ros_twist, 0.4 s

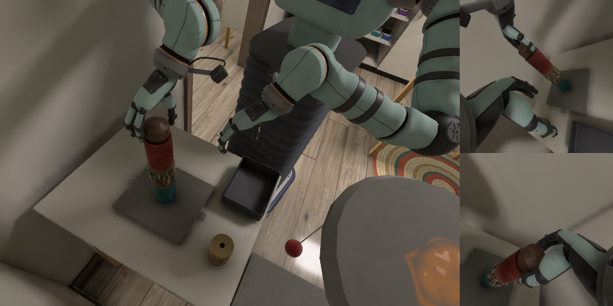R 573 -58 308, 1 3 -100, 99 -15 0, 56, tips 13 5 105, 17 73 106, 3 74 106. L 453 68 273, 0 0 -100, -91 41 0, 70, tips 13 2 105, 18 -81 105, 4 -80 105. Base. Camera 766 217 672, -54 -28 -79, -62 77 15

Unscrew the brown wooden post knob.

right_twist: {linear: {x: 0.003, y: 0.002, z: 0.001}, angular: {x: 0.00, y: 0.03, z: -2.00}}
right_gripper: {position: 0.056}
right_thumb: {thumb_x: 0.000, thumb_y: 0.000, thumb_z: 0.000}
right_index: {index_x: 0.000, index_y: 0.000, index_z: 0.000}
right_middle: {middle_x: 0.000, middle_y: 0.000, middle_z: 0.000}
left_twist: {linear: {x: 0.000, y: 0.001, z: 0.000}, angular: {x: 0.00, y: 0.00, z: 0.00}}
left_gripper: {position: 0.070}
left_thumb: {thumb_x: 0.000, thumb_y: 0.000, thumb_z: 0.000}
left_index: {index_x: 0.000, index_y: 0.000, index_z: 0.000}
left_middle: {middle_x: 0.000, middle_y: 0.000, middle_z: 0.000}
cmd_vel: {linear: {x: 0.000, y: 0.000}, angular: {z: 0.000}}
